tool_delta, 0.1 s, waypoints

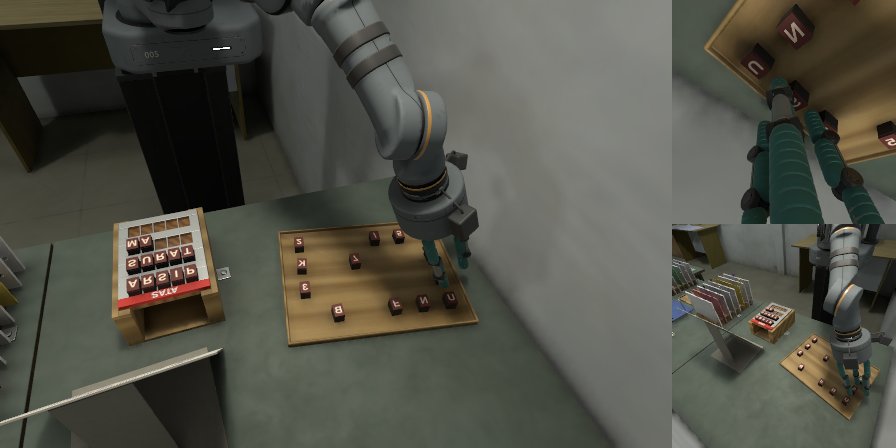R 212 523 426, 39 92 5, -91 39 -11, 39. Camera 562, 4 71 70, 100 -5 0

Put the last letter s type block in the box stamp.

R500502505500500500500
